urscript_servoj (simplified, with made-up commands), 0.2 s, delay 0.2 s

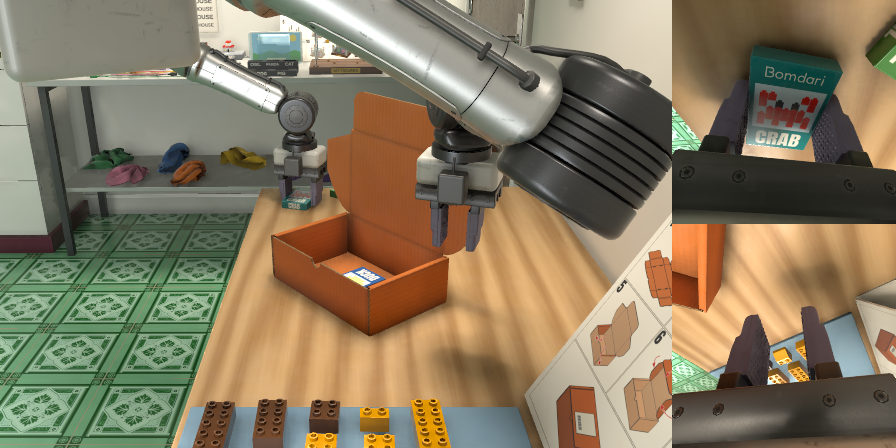R joints 49 47 -79 121 56 -87 32, 379 -185 161, 0 0 -100, 65 -76 0, 30. L joints 33 54 -67 86 59 -63 76, 434 392 14, 0 -1 -100, 69 -73 0, 53. Torso joints 448. Base. Camera -119 -817 510, 43 82 -39, 88 -47 -1
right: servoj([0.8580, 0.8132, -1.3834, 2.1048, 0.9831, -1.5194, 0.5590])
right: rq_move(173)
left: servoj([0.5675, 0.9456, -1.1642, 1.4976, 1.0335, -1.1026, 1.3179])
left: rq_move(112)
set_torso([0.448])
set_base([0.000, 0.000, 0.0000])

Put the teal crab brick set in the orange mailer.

right: servoj([0.8574, 0.8174, -1.3835, 2.1075, 0.9834, -1.5192, 0.5581])
left: servoj([0.5893, 1.0455, -1.1351, 1.7449, 1.0394, -1.2220, 1.4090])
left: rq_move(136)
set_base([0.000, 0.000, 0.0002])
